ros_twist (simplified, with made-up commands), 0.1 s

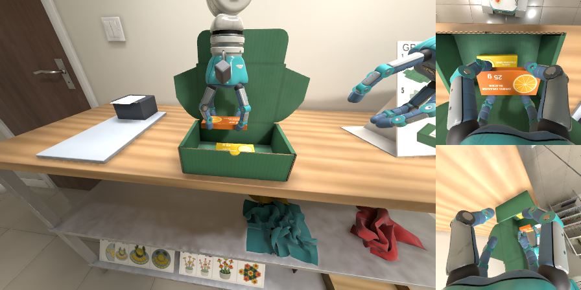R 470 -194 155, 11 59 -80, -29 79 54, 64, tips 0 -39 123, 38 0 123, 0 38 123, -38 0 123. L 477 67 108, 0 0 -100, -77 64 0, 71, tips 0 43 123, 43 0 123, 0 -41 123, -42 0 123. Base. Head 12 32. Camera 164 18 235, 83 18 -53, 21 -98 0

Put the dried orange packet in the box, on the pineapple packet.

right_twist: {linear: {x: 0.000, y: 0.000, z: 0.000}, angular: {x: 0.00, y: 0.00, z: 0.00}}
right_gripper: {position: 0.064}
right_thumb: {thumb_x: 0.000, thumb_y: 0.000, thumb_z: 0.000}
right_index: {index_x: 0.000, index_y: 0.000, index_z: 0.000}
right_middle: {middle_x: 0.000, middle_y: 0.000, middle_z: 0.000}
right_ring: {ring_x: 0.000, ring_y: 0.000, ring_z: 0.000}
left_twist: {linear: {x: 0.002, y: -0.045, z: -0.165}, angular: {x: 0.00, y: 0.00, z: 0.00}}
left_gripper: {position: 0.056}
left_thumb: {thumb_x: 0.000, thumb_y: 0.000, thumb_z: 0.000}
left_index: {index_x: 0.005, index_y: -0.010, index_z: 0.000}
left_middle: {middle_x: 0.010, middle_y: 0.002, middle_z: -0.003}
left_ring: {ring_x: -0.005, ring_y: -0.010, ring_z: -0.002}
cmd_vel: {linear: {x: 0.000, y: 0.000}, angular: {z: 0.00}}
head: {pan: 0.00, tilt: 0.00}
